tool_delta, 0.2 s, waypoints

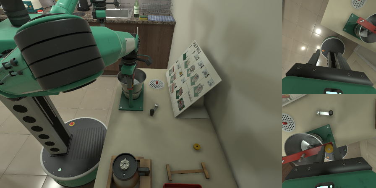R -42 444 546, 1 100 0, -18 0 -98, 27. L -213 312 856, -1 100 -1, 24 -1 -97, 60. Base. Camera 624, 1 68 73, 100 -2 0

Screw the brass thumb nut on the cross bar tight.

R497502499499499555473 L500500500500500500500 B500500500
